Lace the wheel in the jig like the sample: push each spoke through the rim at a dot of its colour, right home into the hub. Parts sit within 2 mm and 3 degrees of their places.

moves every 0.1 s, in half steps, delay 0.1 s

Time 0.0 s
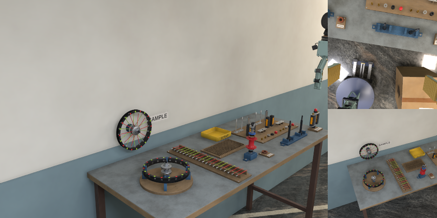C516 R711591676500600500572500570176e740423597

hold
B502500503
B507500513
B515500525
B522499538
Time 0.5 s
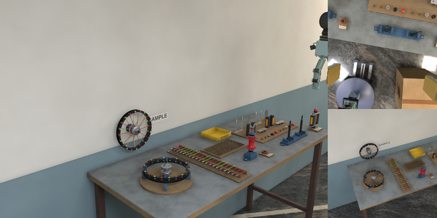C516 R706591676499600500570500571176e739423598

B528498549
B533497558
B537495566
B540493572
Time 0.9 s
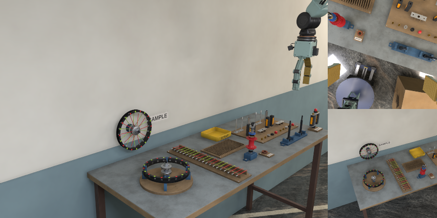C516 R674591673500600500558500581176e720423600

B541490575
B540488576
B538487576
B534486573
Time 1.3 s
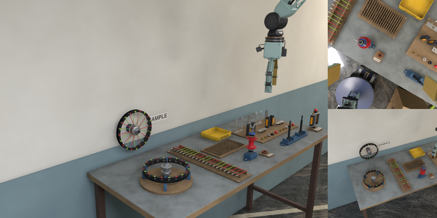C516 R631591662501600500538499592176e692423602

B530485568
B525485560
B521487552
B516490541
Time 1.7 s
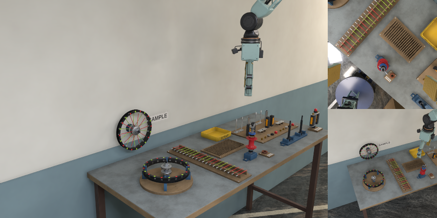C516 R600591647501600501519499598176e670423599

B507495529
B501499517
hold
hold
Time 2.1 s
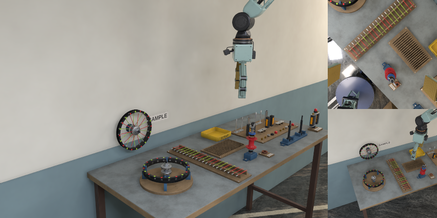C516 R591591637501600501512499599176e662423595

hold
hold
hold
hold
E486499
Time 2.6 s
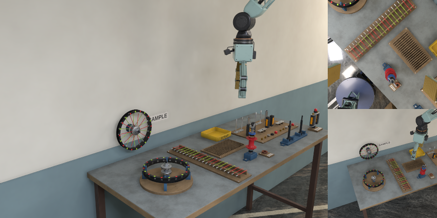C516 R591591638500600500512500599176e663423595

E459496
E425493
E395490
E377488
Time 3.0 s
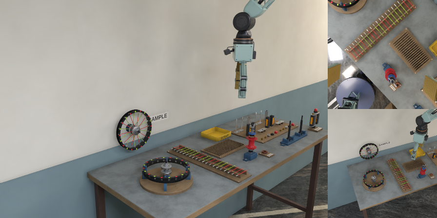C516 R591591638500600500512500599176e663423595

E376488
E393490
E424493
hold
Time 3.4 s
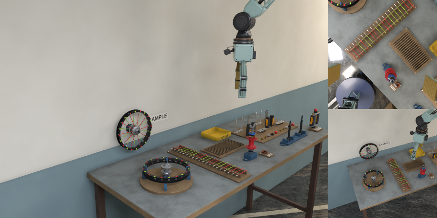C516 R591591638500600500512500599176e663423595

hold
hold
hold
hold
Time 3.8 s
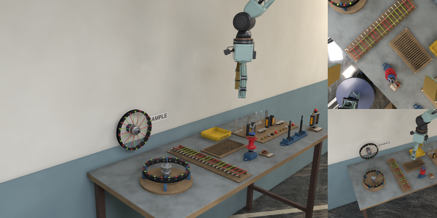C516 R591591638500600500512500599176e663423595

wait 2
R487500495500498500460
R466500490500494500460
R436504478501482497460
R412510469502470495460
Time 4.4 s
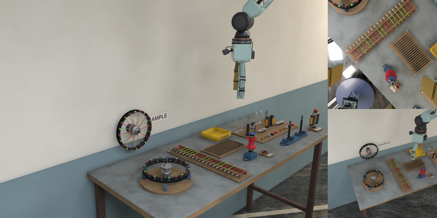C516 R587591637500600500510500600162e661424595

R393520463502458495472
R387530459502448495500
R387540459503446496500
R388550461503446496500
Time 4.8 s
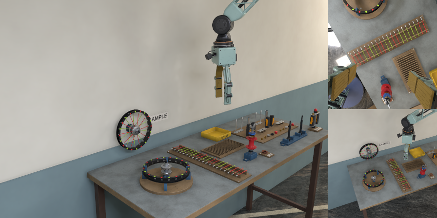C516 R566594629505600502480499598120e644433592

R393560463501446497500
R401566466501450497500
R415562470502460499500
R433552477501470502500
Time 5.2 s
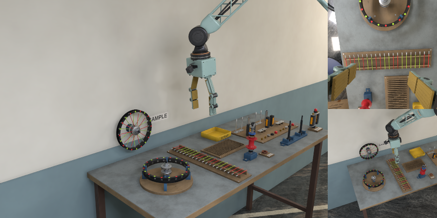C516 R543607621510599506444501583120e623449589

R455536486502484504500
R473524491501494506500
R487510495
hold
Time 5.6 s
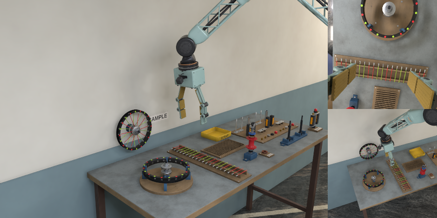C516 R532615617510599508432501573120e613458586

hold
hold
R501500502500500500500
hold
